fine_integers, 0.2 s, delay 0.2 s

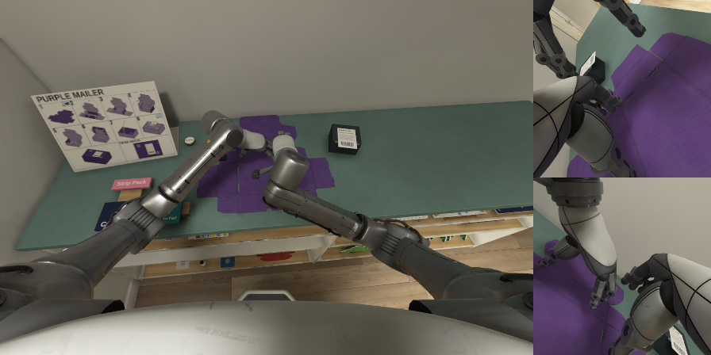R 593 -45 153, 33 -7 -94, 94 7 33, 104, tips 9 -10 133, 25 112 135, 6 113 135, -11 113 131. L 648 38 88, 26 0 -97, -9 100 -3, 104, tips 9 10 133, 25 -112 135, 6 -113 135, -11 -113 131. Base. Head 0 55. Camera 128 0 703, 57 0 -82, 0 -100 0
59325,-4510,15297,19509,20583,2565,10370,875,-1006,13304,2487,11232,13489,648,11273,13532,-1137,11318,13132,64806,3751,8755,-1305,28790,-212,10370,876,996,13307,2488,-11244,13485,649,-11260,13530,-1135,-11328,13128,0,0,0,5,9630

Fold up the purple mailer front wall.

49969,60,10421,20996,22111,1077,10370,877,-993,13308,2491,11221,13493,655,11266,13535,-1140,11305,13136,64783,3788,8783,-1306,28786,-211,10370,877,991,13309,2491,-11246,13485,653,-11257,13531,-1135,-11328,13127,-4,3,-3,12,9626
